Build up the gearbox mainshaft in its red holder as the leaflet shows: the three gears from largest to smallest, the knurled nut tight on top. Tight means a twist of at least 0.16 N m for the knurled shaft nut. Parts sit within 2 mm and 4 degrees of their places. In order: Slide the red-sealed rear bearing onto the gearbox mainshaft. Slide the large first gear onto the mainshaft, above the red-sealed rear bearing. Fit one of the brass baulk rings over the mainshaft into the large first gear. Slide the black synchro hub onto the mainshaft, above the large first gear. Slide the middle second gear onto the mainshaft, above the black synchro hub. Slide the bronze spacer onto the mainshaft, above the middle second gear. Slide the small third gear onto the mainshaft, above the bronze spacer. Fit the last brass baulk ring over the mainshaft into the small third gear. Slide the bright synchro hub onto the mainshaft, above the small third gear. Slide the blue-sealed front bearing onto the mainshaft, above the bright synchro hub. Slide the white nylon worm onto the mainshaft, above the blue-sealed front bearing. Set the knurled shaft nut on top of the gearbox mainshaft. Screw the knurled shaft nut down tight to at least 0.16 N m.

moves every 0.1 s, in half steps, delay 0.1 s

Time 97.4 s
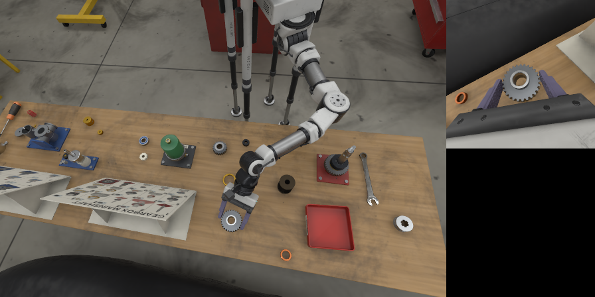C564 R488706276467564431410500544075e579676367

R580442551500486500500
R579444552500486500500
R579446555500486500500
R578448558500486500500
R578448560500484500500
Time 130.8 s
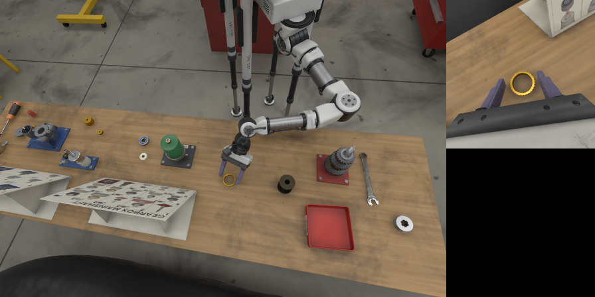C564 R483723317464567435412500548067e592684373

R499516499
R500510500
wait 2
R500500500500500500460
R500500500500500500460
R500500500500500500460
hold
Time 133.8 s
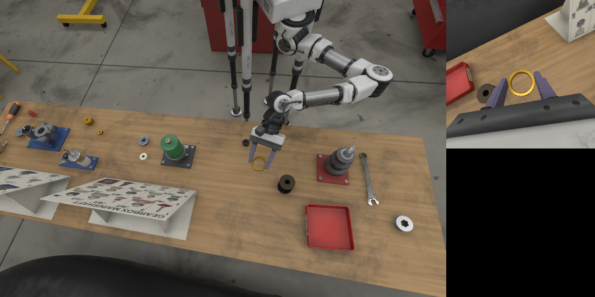C564 R515693323471567432408500539055e616668389

R596450521500480500500
R597452522500480500500e550476569
R599454521500478500500
R602458518501476499500
R602460513501476499500
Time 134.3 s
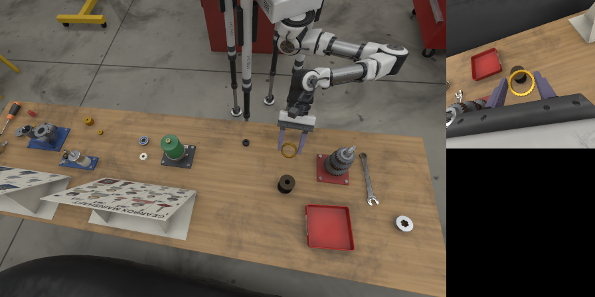C564 R539681329482567428403500524055e630662407

R603460508500474500500
R603464506500476500500
R602468501500478500500
R596472496500480500500
R588478493500482500500
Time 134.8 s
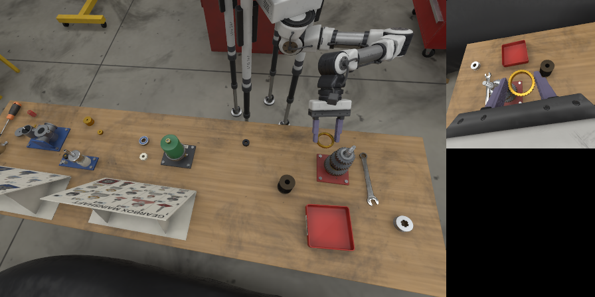C564 R569669332500567426400500500055e638660424

R572488488500486500500
R558498482499490499500
R540508478499494499500
R523512480500496500500
R510510487
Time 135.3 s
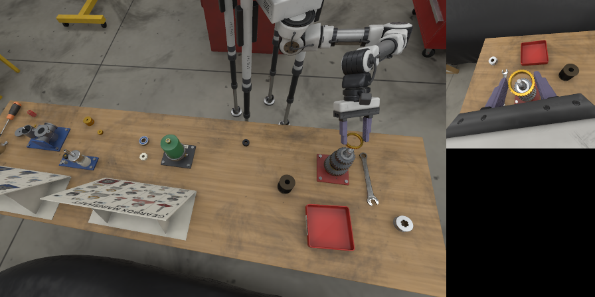C564 R587667328509567426401500489055e640661431

hold
R500500500
hold
R500500500
hold
R500502500
R501518499
R501536499
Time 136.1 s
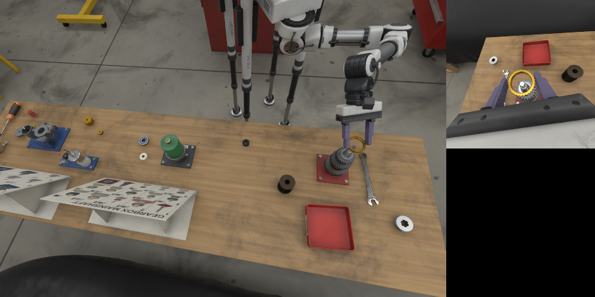C564 R589669327509567426401500488055e640662430

R501552499
R501558499
R500554500
R500544500
R500534500
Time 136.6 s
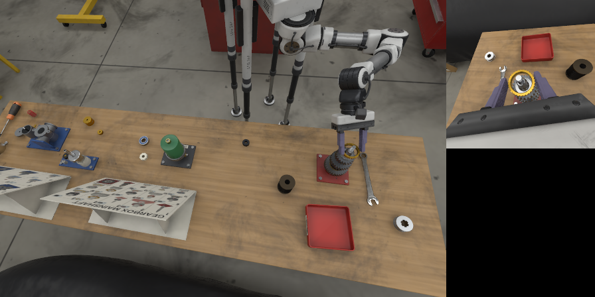C564 R589682326509567426401500488055e641670432

R499526501
R500522500
R500518500
R500512500
hold
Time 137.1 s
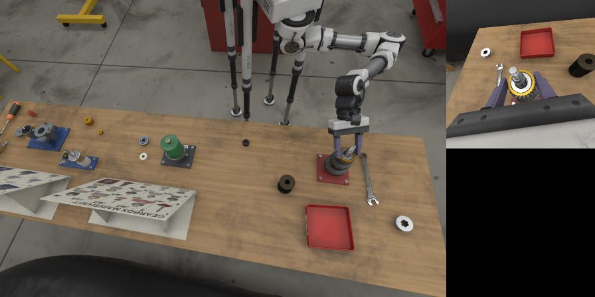C564 R589689326509567426401500488055e642674433

hold
R500506500501500501515
R500504500
hold
R500504500501500499500
hold
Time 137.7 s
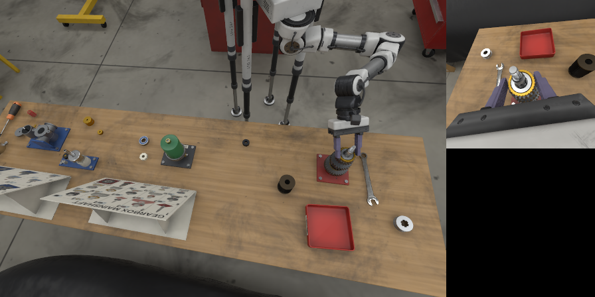C564 R589689326509566426401500488055e642674433

hold
hold
hold
hold
hold
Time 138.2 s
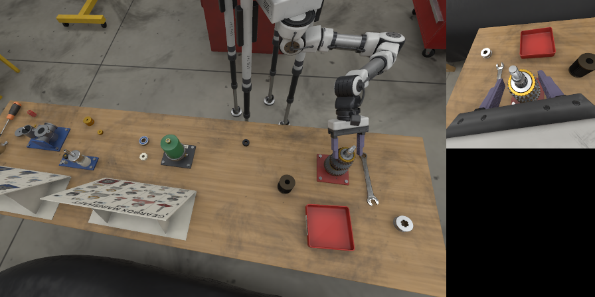C564 R589689326509567426401500488070e642674433

R498490521
R497478542
R499466559
R509460567501500501497
R542464551
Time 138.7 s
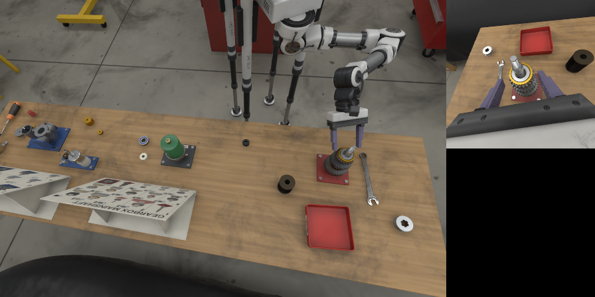C564 R588685334510566426401500488070e643672439

R577472525
R598488491
R598502463499498499500
R587516440
R573526426497498500500
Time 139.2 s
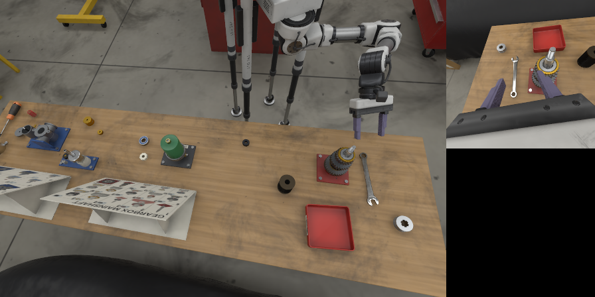C564 R608679338510567426401500487067e644675452

R556534414497496500500
R542538409
R532542404499496499500
R531544403497494500500
R531544403496494499500
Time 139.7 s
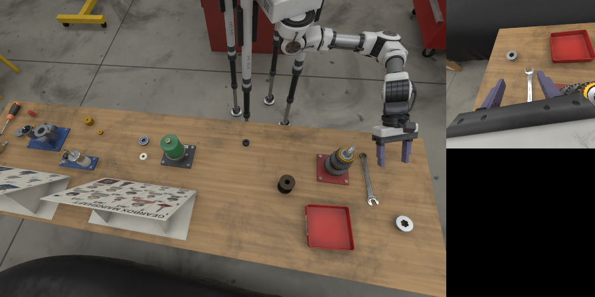C564 R623689315511566426401500485067e643679439

R531544406496494499500
R532544407
R534546411497496500500
R531548420496494499500
R528548431
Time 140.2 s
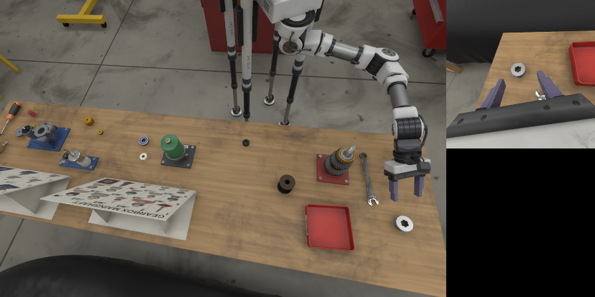C564 R632702290514565426402499481067e637684420

R520546447499496499500
R513544459
R507538470
R504530482
R503518492
